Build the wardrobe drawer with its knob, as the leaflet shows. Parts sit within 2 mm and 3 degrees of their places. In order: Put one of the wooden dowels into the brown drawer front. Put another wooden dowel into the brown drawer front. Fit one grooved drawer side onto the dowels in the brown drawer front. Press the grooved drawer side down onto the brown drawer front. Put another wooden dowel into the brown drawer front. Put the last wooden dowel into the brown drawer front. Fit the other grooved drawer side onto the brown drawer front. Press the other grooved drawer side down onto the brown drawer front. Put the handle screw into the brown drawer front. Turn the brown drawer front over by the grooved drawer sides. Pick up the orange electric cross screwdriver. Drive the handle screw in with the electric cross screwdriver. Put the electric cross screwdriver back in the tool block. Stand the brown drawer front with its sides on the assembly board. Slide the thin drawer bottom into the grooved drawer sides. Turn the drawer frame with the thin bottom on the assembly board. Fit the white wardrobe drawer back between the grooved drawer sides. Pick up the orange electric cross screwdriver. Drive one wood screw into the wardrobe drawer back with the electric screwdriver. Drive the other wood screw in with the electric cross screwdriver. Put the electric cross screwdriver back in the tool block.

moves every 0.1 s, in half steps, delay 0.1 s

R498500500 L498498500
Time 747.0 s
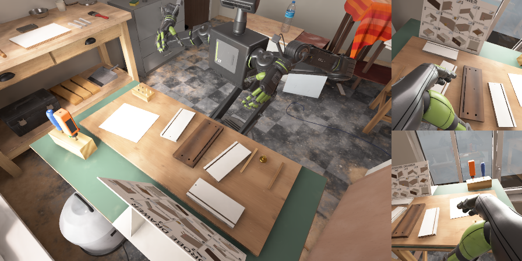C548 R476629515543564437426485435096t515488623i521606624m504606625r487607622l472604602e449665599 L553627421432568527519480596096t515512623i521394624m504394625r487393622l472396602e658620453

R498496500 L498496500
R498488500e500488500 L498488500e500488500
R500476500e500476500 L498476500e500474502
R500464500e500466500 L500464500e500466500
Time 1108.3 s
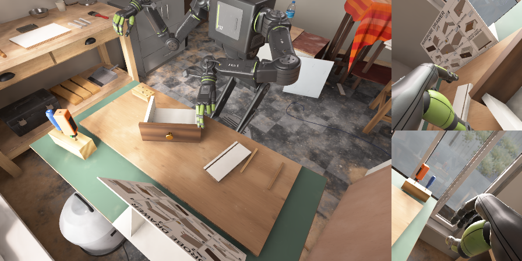C548 R412621534473587458452450428022t515528624i521565625m504566625r487565622l472568610e468656584 L514655410512593466526531592095t515509624i523402627m506397625r490460566l479461560e586603423

L532508468508470514500e518508500
L532508468508468514500e520510500
L532510468506470514500e520508500
L532510466506470516500e522506500
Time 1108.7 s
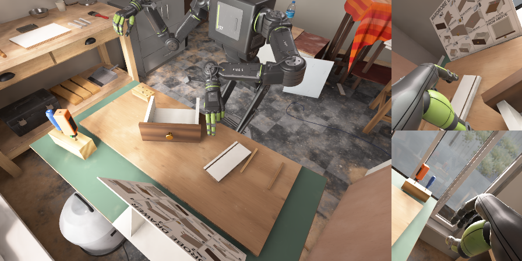C548 R412621534473587458452450428022t515528624i521565625m504566625r487565622l472568610e468656584 L521658403508596473500527596095t515509624i523402627m506397625r490460566l479461560e591604423

L534510468508470516500
L534508468508470514500
L532510468508470514500
L532510468506470516500
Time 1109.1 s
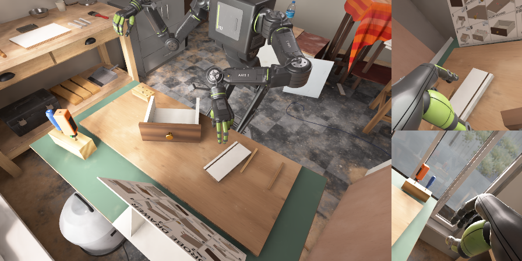C548 R412621534473587458452450428022t515528624i521565625m504566625r487565622l472568610e468656584 L528660396503598480475520595095t515509624i523402627m506397625r490460566l479461560e596605423

L532510468506470516500
L532510468508470514500
L532508468508470514500
L534510470506470514500
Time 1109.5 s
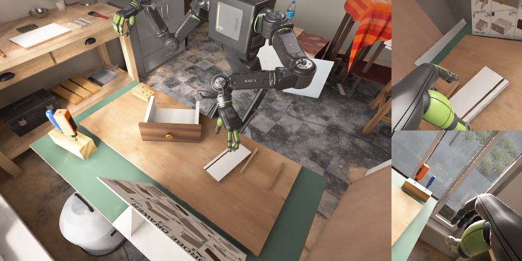C548 R412621534473587458452450428022t515528624i521565625m504566625r487565622l472568610e468656584 L534663388495599485452510587095t515509624i523402627m506397625r490460566l479461560e600607424

L530514472506472514500
L522520474506476512500
L514530480504484508500e496502500
L504536488500492504500e490506500
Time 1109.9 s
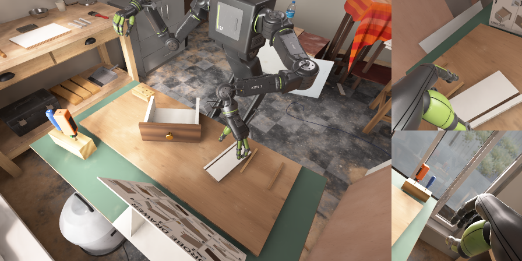C548 R412621534473587458452450428022t515528624i521565625m504566625r487565622l472568610e468656584 L540668382488599488435501576095t515509624i523402627m506397625r490460566l479461560e603608424

L500530494500496502500
L500522498
L500510502
hold
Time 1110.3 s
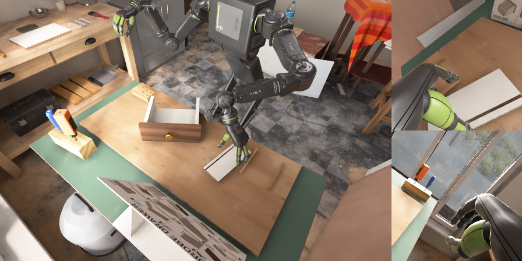C548 R412621534473587458452450428022t515528624i521565625m504566625r487565622l472568610e468656584 L540674381487599488433500574095t515509624i523402627m506397625r490460566l479461560e602610424

hold
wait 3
L498496502
hold
hold
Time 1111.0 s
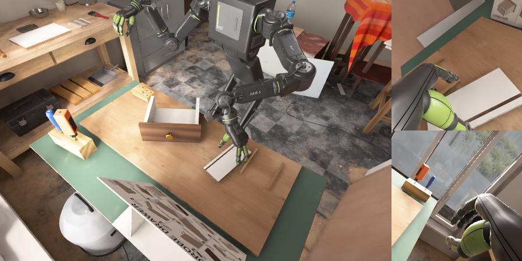C548 R412621534473587458452450428022t515528624i521565625m504566625r487565622l472568610e468656584 L540674381487598488433500574095t515509624i523402627m506397625r490460566l479461560e601610424

hold
L502502502
L500508502
L498518502
L498524500500500498500
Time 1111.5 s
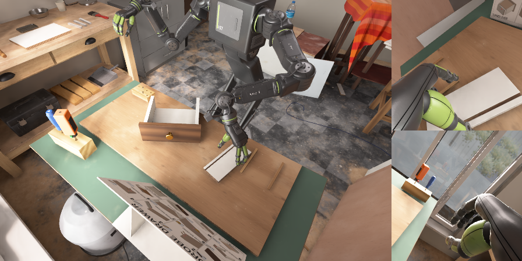C548 R412621534473587458452450428022t515528624i521565625m504566625r487565622l472568610e468656584 L539675381487598488433500574095t515509624i523402627m506397625r490460566l479461560e601610424

L498526500
L498522502
L498518502
L498516500
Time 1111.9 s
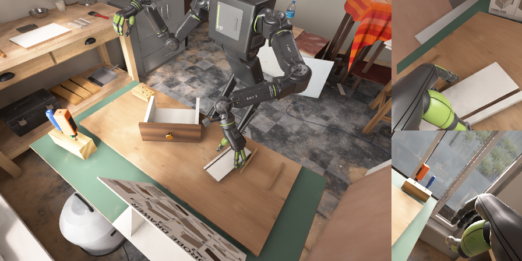C548 R412621534473587458452450428022t515528624i521565625m504566625r487565622l472568610e468656584 L539681381488599488433501574095t515509624i523402627m506397625r490460566l479461560e599613425

L500510500
L500506500
Li501495498
Li501494498
